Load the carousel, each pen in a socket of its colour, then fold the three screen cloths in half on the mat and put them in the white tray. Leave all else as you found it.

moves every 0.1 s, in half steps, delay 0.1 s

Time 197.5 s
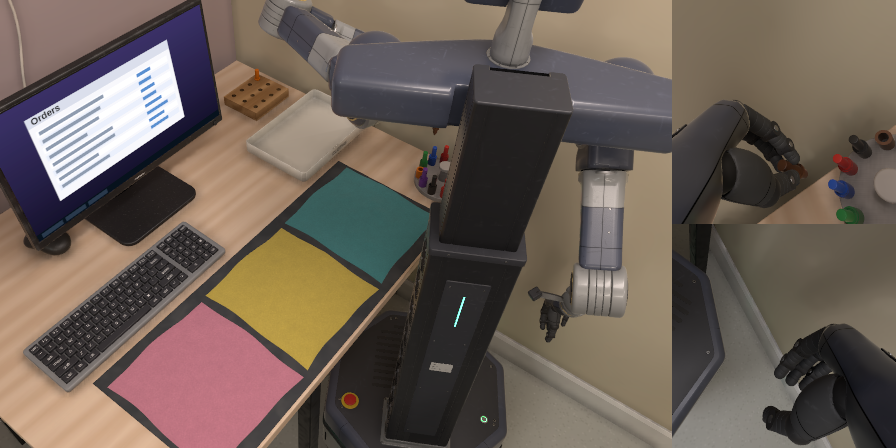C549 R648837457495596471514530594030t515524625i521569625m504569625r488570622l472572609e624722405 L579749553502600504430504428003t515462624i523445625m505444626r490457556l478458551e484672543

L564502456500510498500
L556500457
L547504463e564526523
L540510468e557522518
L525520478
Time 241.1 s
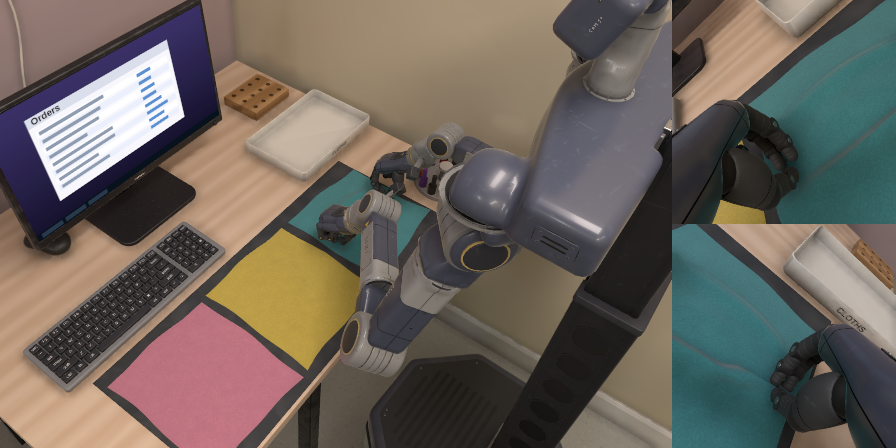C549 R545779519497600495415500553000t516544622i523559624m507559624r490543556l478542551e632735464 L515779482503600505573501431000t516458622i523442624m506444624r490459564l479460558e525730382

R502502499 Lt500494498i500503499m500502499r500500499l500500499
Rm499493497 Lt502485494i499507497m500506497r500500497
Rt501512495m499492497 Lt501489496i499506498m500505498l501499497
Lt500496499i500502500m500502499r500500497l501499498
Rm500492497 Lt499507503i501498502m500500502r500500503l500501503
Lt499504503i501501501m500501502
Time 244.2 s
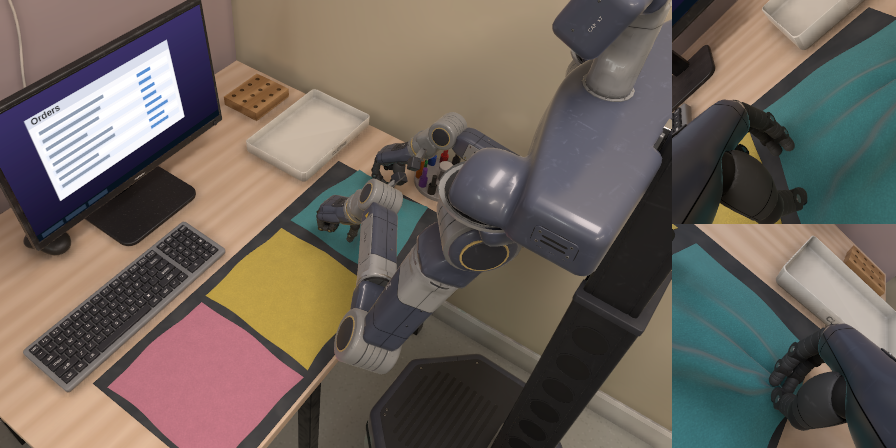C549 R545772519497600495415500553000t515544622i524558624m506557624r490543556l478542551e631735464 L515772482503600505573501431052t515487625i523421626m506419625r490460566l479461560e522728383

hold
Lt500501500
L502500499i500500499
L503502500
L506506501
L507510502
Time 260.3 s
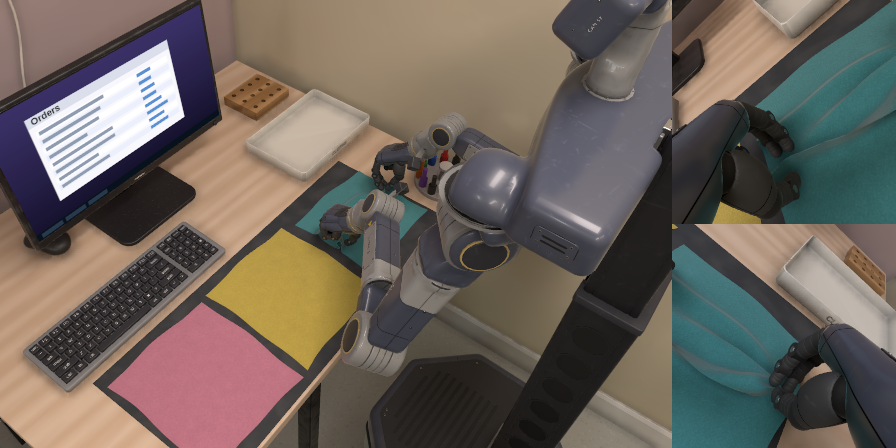C549 R545772519497600495415500553000t515544622i524558624m506557624r490543556l478542551e631736464 L517779482503600505573501431023t516466621i523429624m507427624r490460562l479461556e525730383

Lt499505502i500500501r500500497l500499498
Lt499504502r500499499
Ll500499500
Lt500503501r500499502l500500502
Lt500502500i500501500m500503500
Lt500499500i500503500m500504500
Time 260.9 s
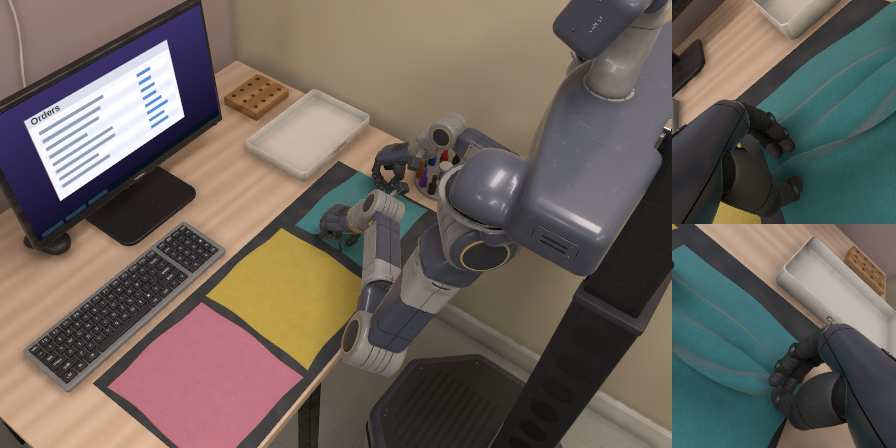C549 R545772519497600495415500553000t515544622i524558624m506557624r490543556l478542551e631736464 L517779482503600505573502431026t516469624i523429625m506427625r491459560l479460555e525730382

Lt500497499i500504499m500505499r499499499l500500499
Lt501490497i500506498m500508498
L502504499t501484495i499508498m500511497r500500497l500499498
Lr500499497l500499498
L503500500i499505499m500506499l500499498
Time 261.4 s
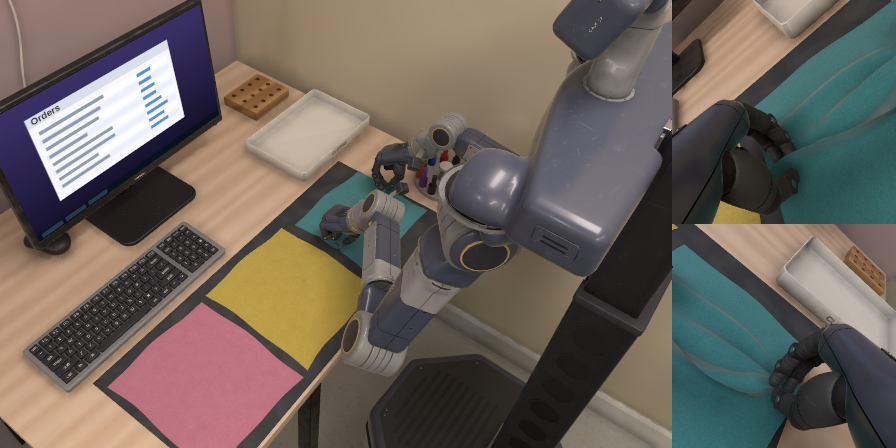C549 R545772519497600495415500553000t515544622i524558624m506557624r490543556l478542551e631736464 L517780482503600505573501431008t516459620i523437623m506435623r490459559l478459554e525730383

Lt500496499i500504500m500504500r500499498l500499498
Lt500497500m500503500r500499498
L500498500t500496500i500504500m500503500
Lt500495499i500504499m500504499
Lt500494498i499506499m500505499
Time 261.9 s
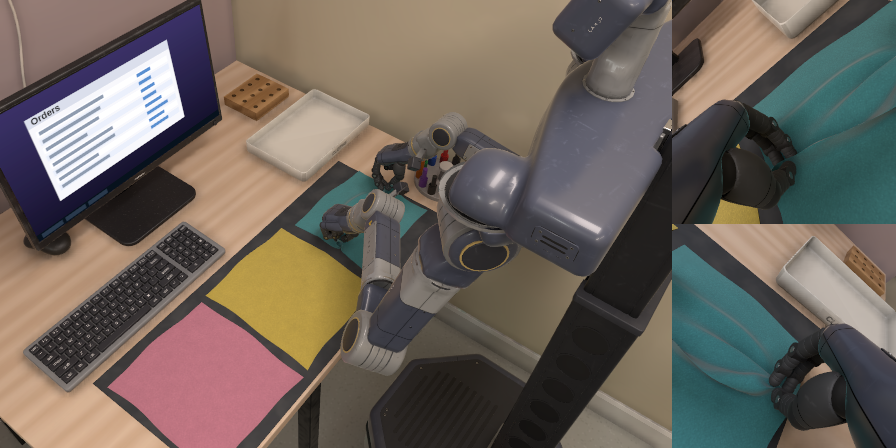C549 R545772519497600495415500553000t515544622i524558624m506557624r490543556l478542551e631736464 L517780483503600505573501431000t516454620i523441624m506440623r490457556l478458551e525730383

Lt501493498
L501498502m499505499
Lt501492497i499506498m499505498
Lt501491497i500507498m500506498
Lm500506498
hold
L500500500t501490496i499508497m500507497
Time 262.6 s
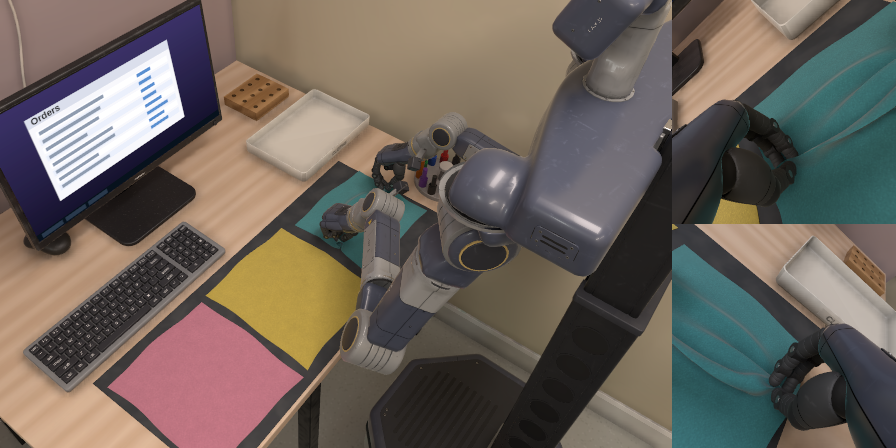C549 R545772519497600495415500553000t515544622i524558624m506557624r490543556l478542551e631736464 L517779483503600505573501431000t516454621i524442625m506442624r490457556l478458551e525730383

hold
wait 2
R502496499 L502496499
R502490499 L500488497
R503484500 L497480497
R504478499 L497472497
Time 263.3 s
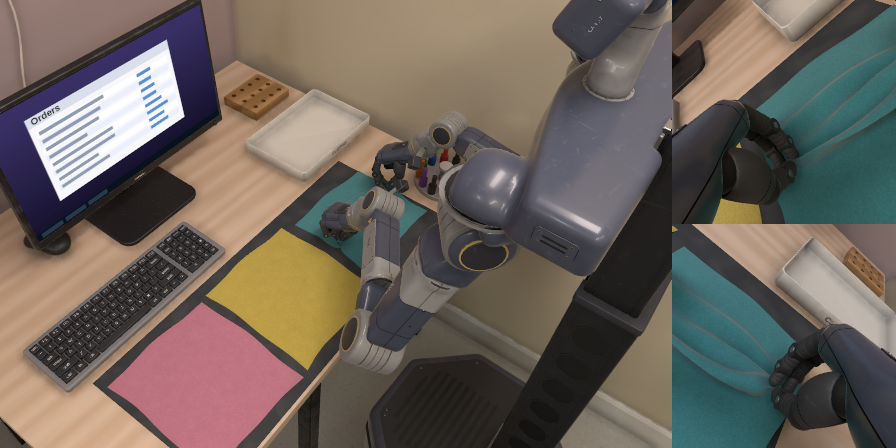C549 R545771519497600495415500553000t515544622i524558624m506557624r490543556l478542551e630736464 L517778483503600505573501431000t516454621i524442625m507442624r490457556l478458551e525730383

R507474497 L499466496
R509474495 L501466494499500498500
R509476492 L501466494e485492504
R511478491 L505468493
R512478490 L510470490
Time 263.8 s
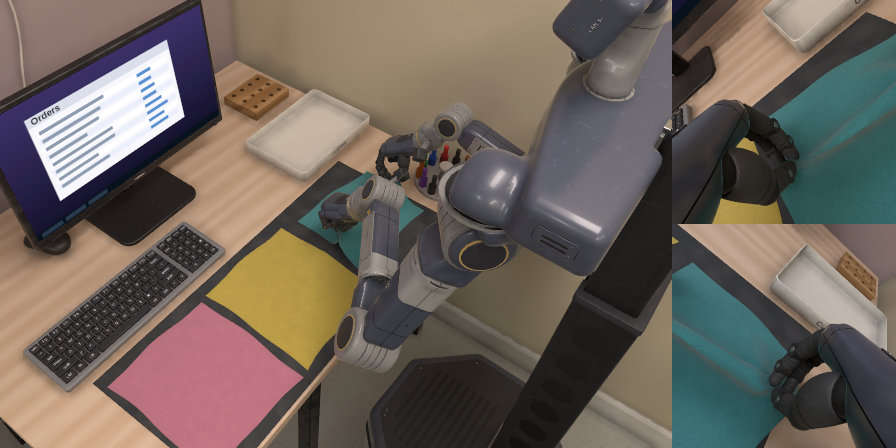C549 R547764518497600495415500553000t515544622i524558624m506557624r490543556l478542551e631735464 L517768482504600505573500431000t516454621i524442624m507442624r490457556l478458551e522728383

R512476490 L511470488
R512476490 L514470489
R514478491 L514470489
R514478491 L513470487
R512476490 L513470487
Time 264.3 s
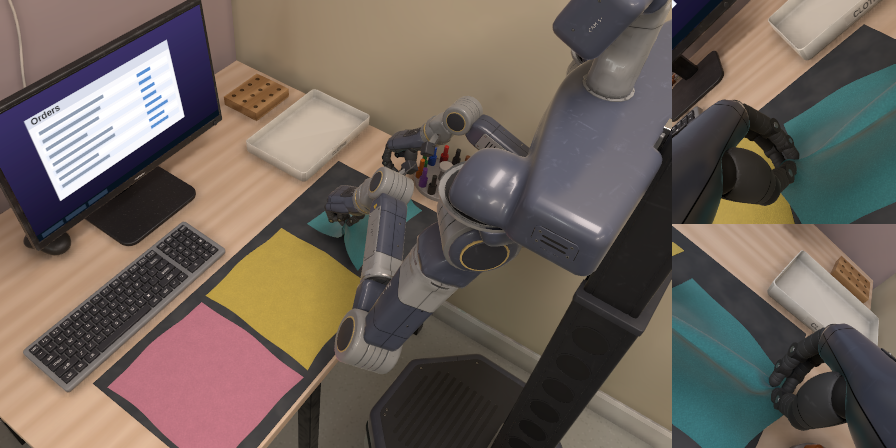C549 R550758516497600495415500553000t515544622i524558624m506557624r490543556l478542551e633735464 L520760479504600505573500431000t516453621i524442624m507442624r490457556l478458551e523729383

R511476491 L514472486e494496502
R511478491 L513472487
R512478490 L513470487
R512476490 L514470489
R512476493 L514472489
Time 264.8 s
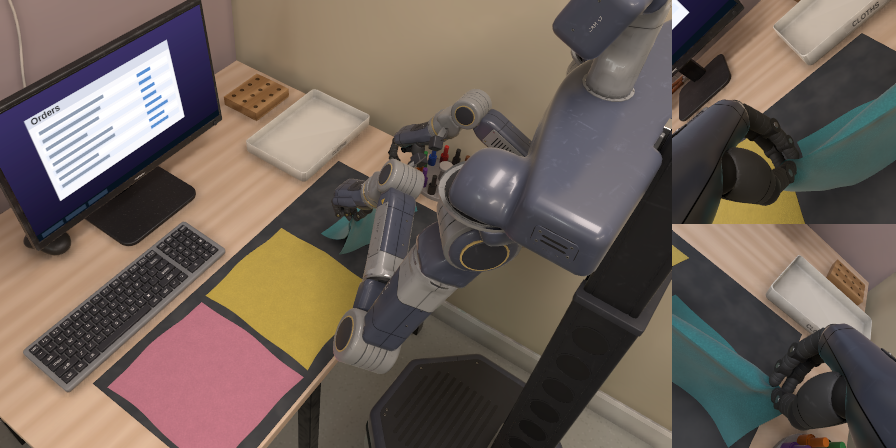C549 R553752514497600495415500553000t515544622i524558624m506557624r490543556l478542551e634735463 L523753476504600505573500432000t516453621i524442624m507442624r490457556l478458551e522728383

R512480493 L513474487
R508484494 L510480490
R506490495 L506488495
L503494497
hold
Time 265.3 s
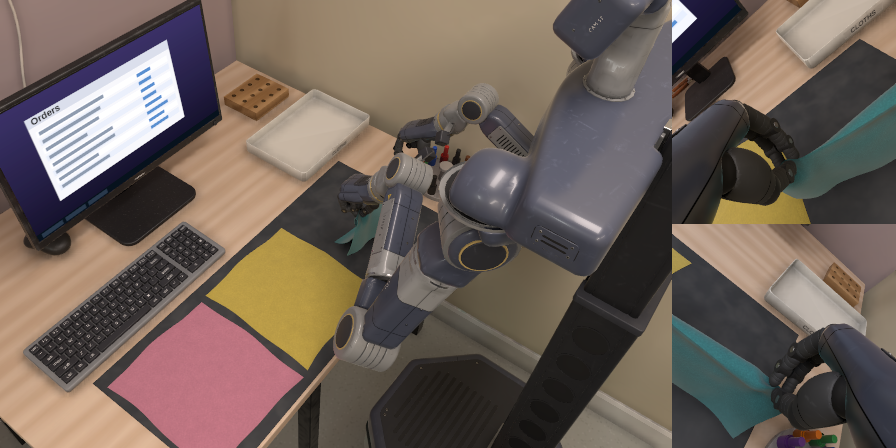C549 R555748512497600495415500553000t515544622i524557624m506557624r490543556l478542551e634735463 L525748474504600505573500431000t516453621i524442624m507442624r490457556l478458551e522728384

hold
hold
R502498499
hold
hold
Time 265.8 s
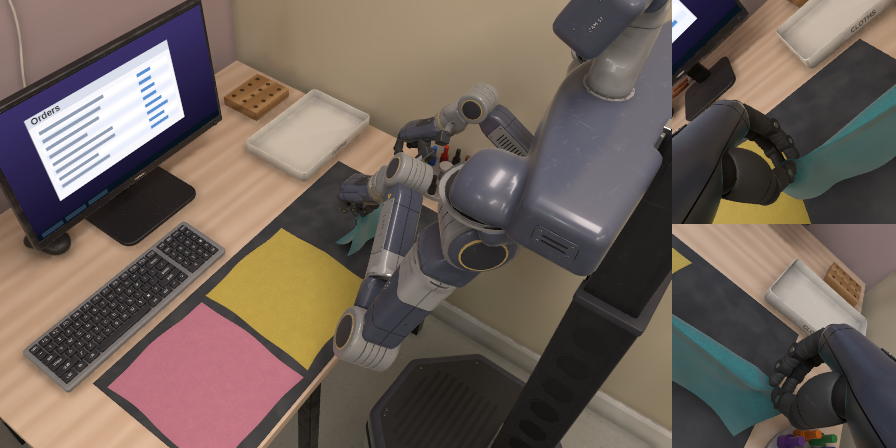C549 R555748512497600495415500553000t515544622i524557624m506557624r490543556l478542551e634735463 L525748474504600505573500431000t516453621i524442625m507442624r490457556l478458551e522728384

hold
hold
hold
hold
R498502501 L498500501
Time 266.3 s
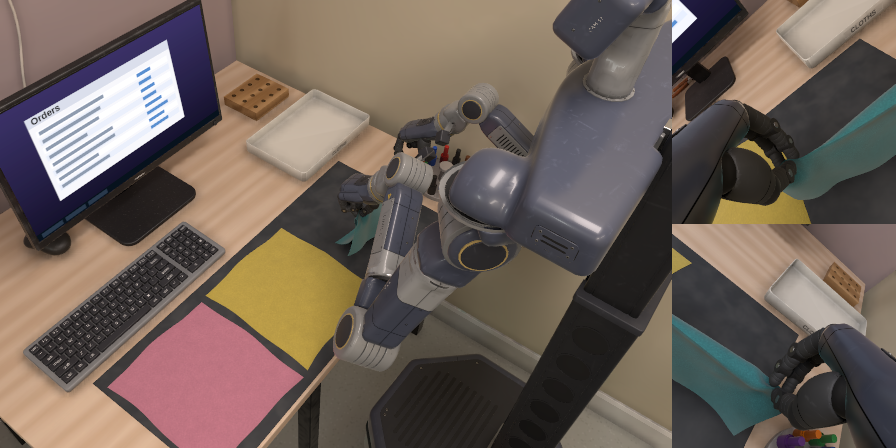C549 R555748512497600495415500553000t515544622i524557624m506557624r490543556l478542551e634735463 L525748474504600505573500431000t516453621i524442625m507442624r490457556l478458551e522728384

R495504504 L494502502
R491508508 L489508506
R486510511 L485512510
R483512514 L484512513
R483514514 L483514514
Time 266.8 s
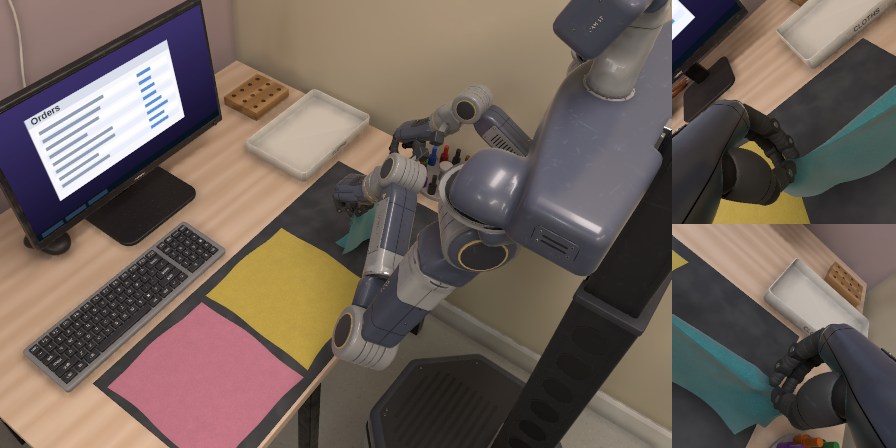C549 R552750514497600495415500553000t515544622i524557624m506557624r490543556l478542551e632735464 L522750476504600504573500432000t516453621i524442625m507442624r490457556l478458551e521728384

R484516513 L482514512
R486516511 L483516511e488494502
R484516513 L485518510
R484518513 L486518511
R486518511 L483516511
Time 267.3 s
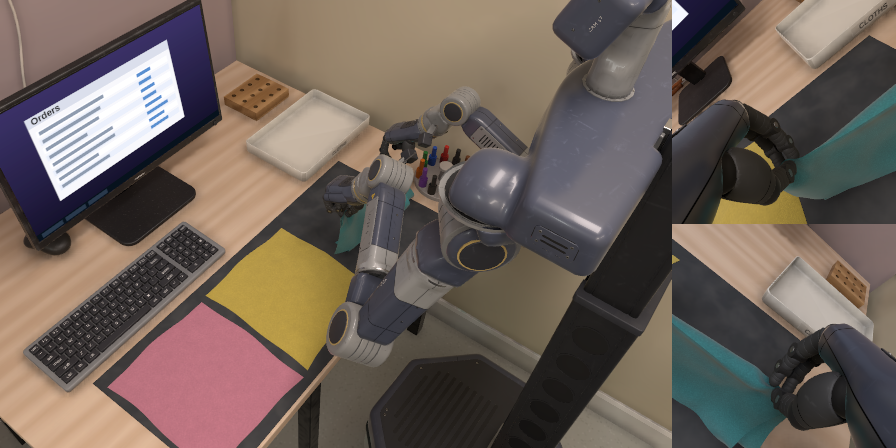C549 R547755518497600495415500553000t515544622i524557624m506557624r490543556l478542551e627736465 L517755480504600504573500431000t516453621i524442625m507442624r490457556l478458551e519727385

R486518511 L483516511
R486518511 L486518511
R486518511 L486518511
R486516511 L485518510
R484516513 L485518510
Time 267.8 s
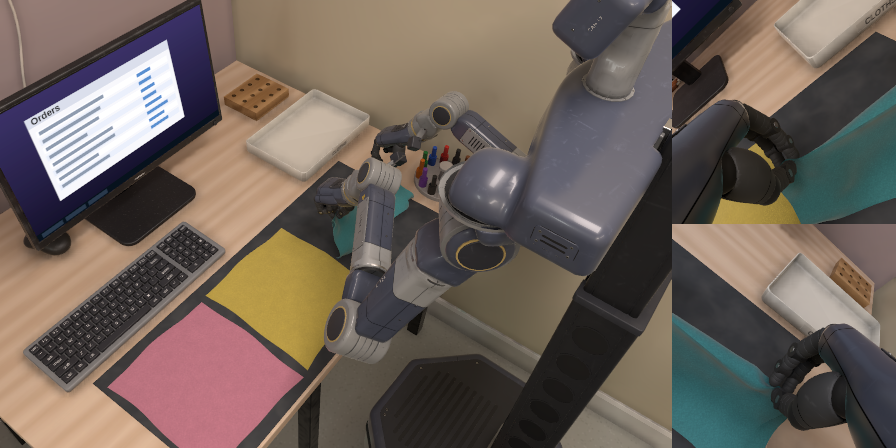C549 R543760521497600495415500553000t515544622i524557624m506557624r490543556l478542551e624736466 L513760483504600504573500431000t516453621i524442625m507443624r490457556l478458551e518726386

R486518511 L486518511
R485518510 L486518511
R485518510 L483516511
R484518513 L483516511
R484518513 L485518510
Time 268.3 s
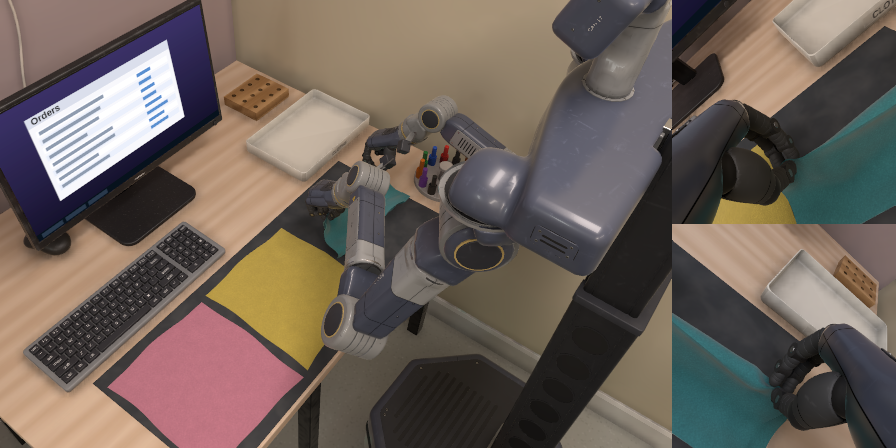C549 R538765525497600495415500553000t515544622i524557624m506557624r490543556l478542551e620736467 L508765487504600504573500431000t516453621i524442625m507443624r490457556l478458551e517726388

R486518511 L486518511
R486516511 L485518510
R486516511 L485518510e488492510
R486518511 L485518510
R485518510 L484516513
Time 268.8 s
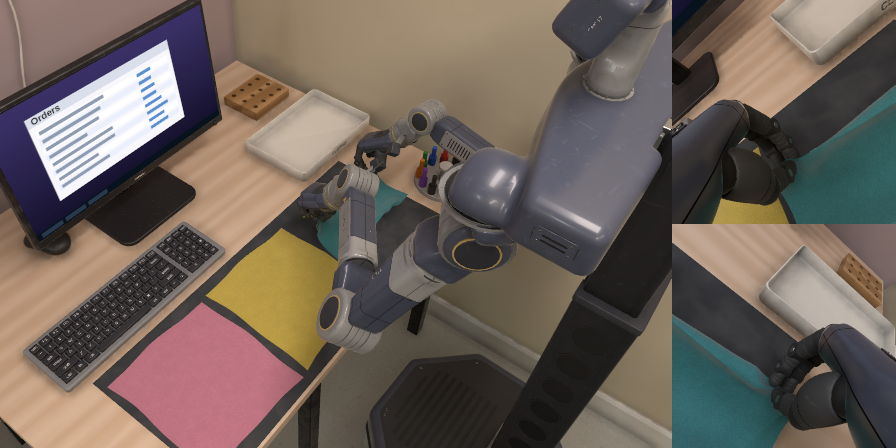C549 R533771529497600495415500553000t515544622i524557624m506557624r490543556l478542551e615736469 L504771490504600504573500431000t516453621i524442625m507443624r490457556l478458551e515724391

R483516511 L484516513
R484516513 L483516511
R483514514 L483514511
R483512514 L483512514
R483508514e473496504 L483510514
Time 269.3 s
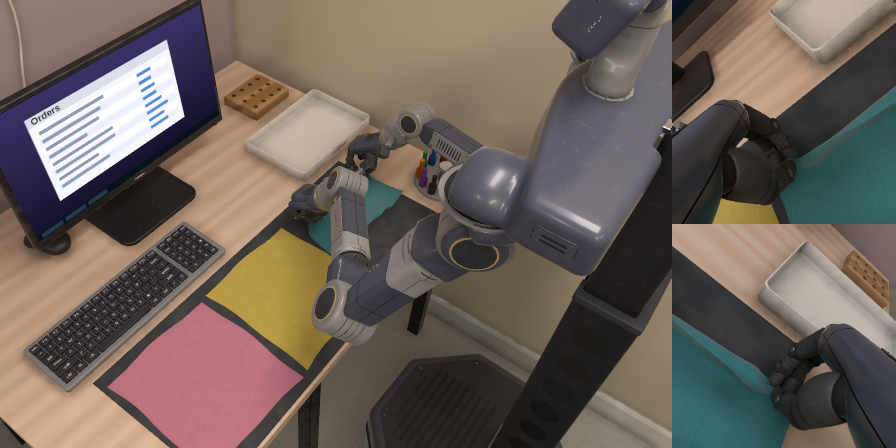C549 R528776532497600495415500553000t515544622i524557624m506557624r490543556l478542551e609735471 L499776494504600504573500431000t516453621i524442625m507443624r490457556l478458551e513723394

R484508513e473494504 L482506512
R486506509 L486504509
R492504506 L494504505
hold
hold
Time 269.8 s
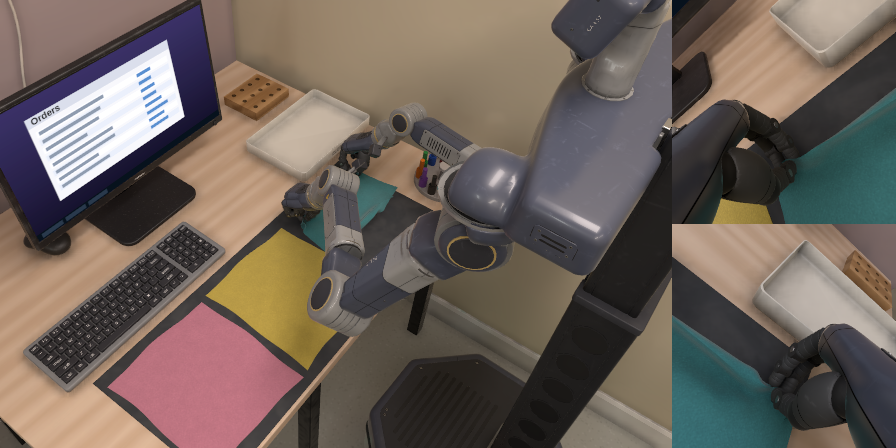C549 R525777535497600495415500553000t515544622i524557624m506557624r490543556l478542551e605734472 L496777497504600504573500431000t516453621i524442625m507443624r490457556l478458551e512721397

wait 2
R502498499t502511495i499494498m500494497r500500501 Lt500493497i498507498m499506498
R502496499t501502499i499498500m500498499r500499504l501499503 L499496498t500502500i499502499m499501499r500502504l500501501
R500494500t500485502i500509501m500510501r500498508l501498507 L499494498t499518503i499492501m500491501r500503508l501501504
R500492500t500488502i500505501m500505501r500499506l500498505 L500492500t499515503i500496500m500495501r500502506l501502505
R498490501t499480502i500513501m500513501 L498490501t499521503i500487501m500487502
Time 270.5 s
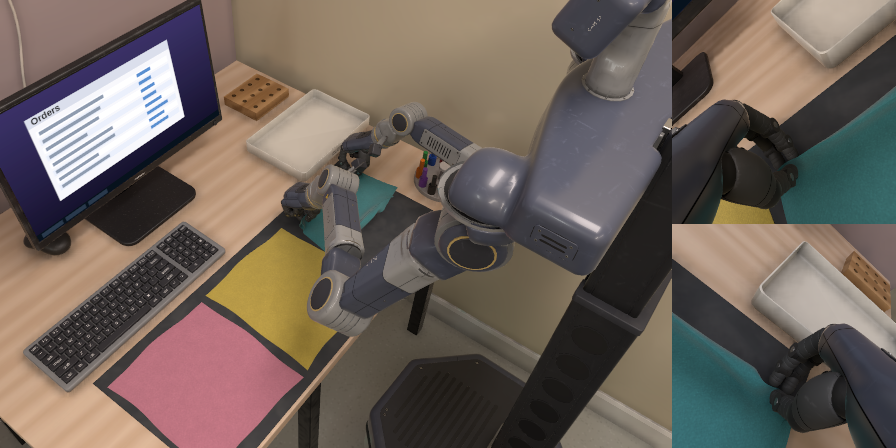C549 R525776535497600495415500553013t515535624i524562625m506563625r490541562l479540557e605734472 L495776497504600504573500431013t516465623i524437625m506437624r490460562l479459555e512721397

R498486501t500483500i500513500m500513500r500500502l500500502 L498486501t499517501i500487500m500487501r500500502
R498484501t500487500r500500502 L500484500t500512500i500489500m500489500r500500502l500500502
R500482500t500499500i500501500m500501500 L502482499t500501500i500501500m500500499r500500502
R503474500t500497500i500503500m500503500r500500502l500500501 L502474499t500503500i500498500m500498500r500500502l500500502
R504466499i500503500r500499501 L500466497t500503500i500497500m500497500
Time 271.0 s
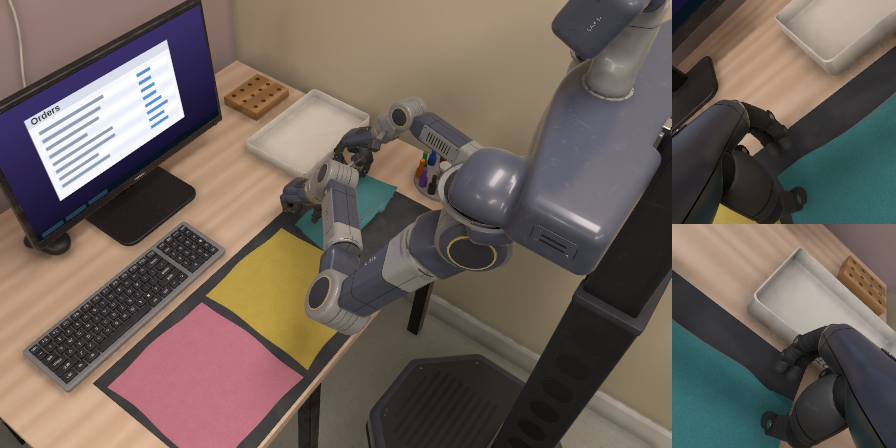C549 R525772535497600495415500553037t515521624i524573625m506573625r490541565l479540559e604734472 L495772497504600505573500431036t515479625i524428625m506428625r490460565l478460558e510720397

R506464498t500496500r500499501l500499501 L504464492e487492497
R511468494 L508468488l500501501
R518472488 L515472483
R525476483 L521476478
R529480479 L525480474
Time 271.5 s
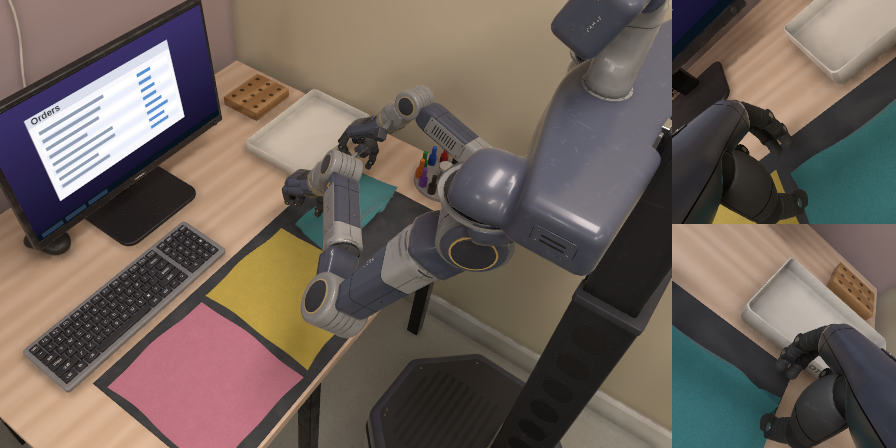C549 R528764533497600495415500553045t515517624i524577625m506577625r490540566l478539560e606734472 L498763493504600505573500431045t515483624i524423625m506423625r490460566l478461559e510720394

R531484478 L527484473
R529484476 L527486473
R529484476 L527484473e508506481
R531484478 L527484473
R529486479 L524486473
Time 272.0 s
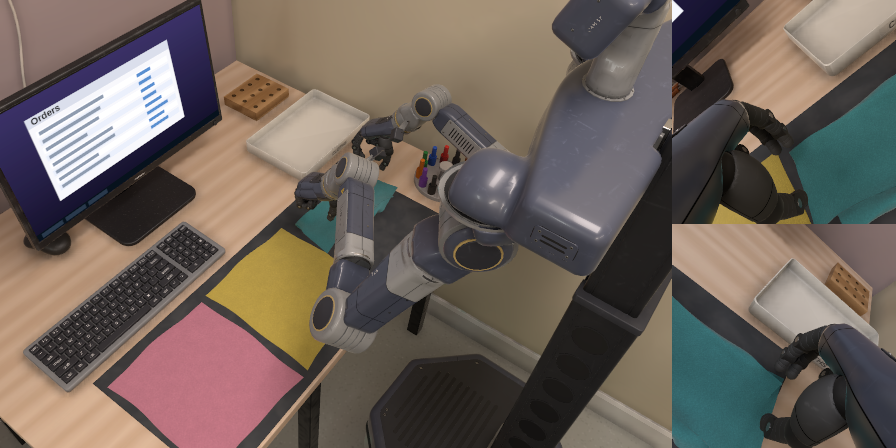C549 R536759527497600495415500553045t515517624i524577625m506577625r490540566l478539560e614736469 L505759486504600505573501432045t515483624i524423625m506423625r490460566l478461559e513723388

R521490485 L519490479
R512492490 L511492488
R506496495 L506496495
hold
hold
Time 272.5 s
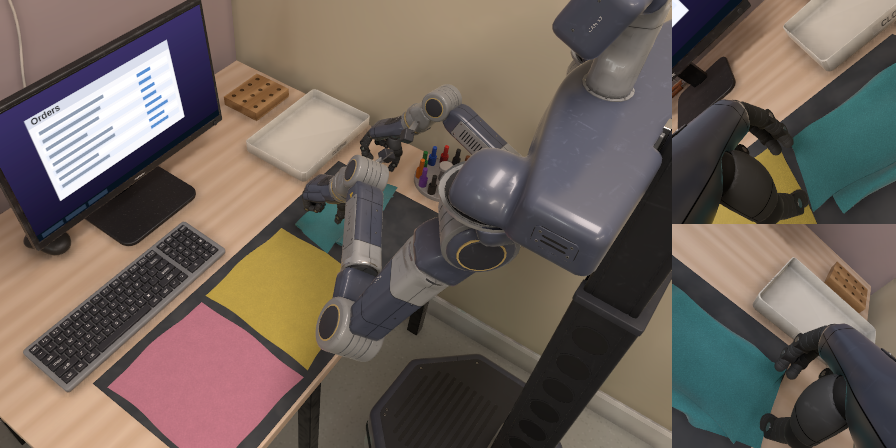C549 R540758525497600495415500553045t515517624i524577625m506577625r490540566l478539560e617736468 L507758483504600505573500431045t515483624i524423625m506423625r490460566l478461559e515724386

hold
R502504496t500501500 L506506498t500499500
R505514493t500506500i500498500m500498500r500500499l501500499 L510514497t500494500i500502500m500502500
R507526487t500504500i500497500m500497500r499500500l501500500 L519524498t500496500i500503500m500503500
R507534484t500508500i500491500m500491500r500500501 L526534497t500492500i500509500m500509500
R509540482t500511500i500488500m500488500r500500501 L530542496t500489500i500512500m500512500e521512494
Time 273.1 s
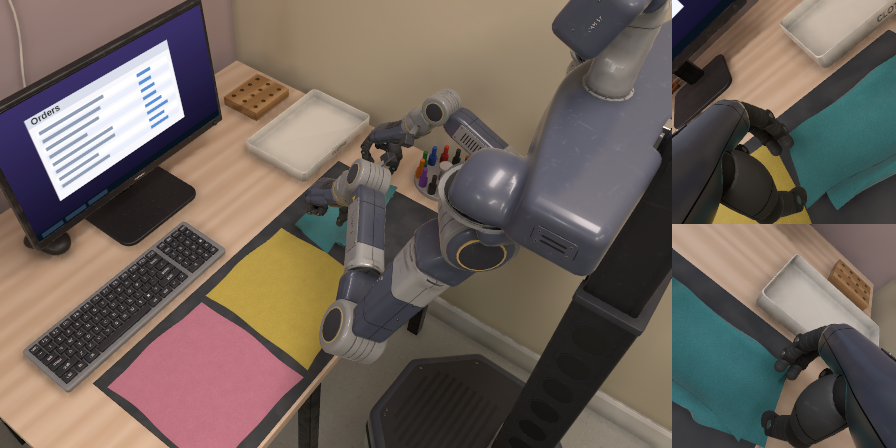C549 R540762523497600495415500553038t515521624i524575625m506574625r490540566l479539559e622736467 L510762483504600504573500431038t515479624i524425625m506425625r490460566l478461559e519727385

R509542482t500511500i500488500m500488500 L530542496t500489500i500512500m500512500e521510494
R509542482t500510500i500488500m500488500 L529540497t500489500i500512500m500512500e522510495
R507538484t500502499i500498499m500498499r500500499 L526538497t500498499i500502499m500502499e520510496
R505528491t501509497i499495498m500495498r500500497l500501498 L516530497t501491497i499505498m500505498r500500498l501500498
R503520497t500501500i500499500m500499500r500500499l500501500 L506522498t500499500i500501500m500501500r499500500l501500500
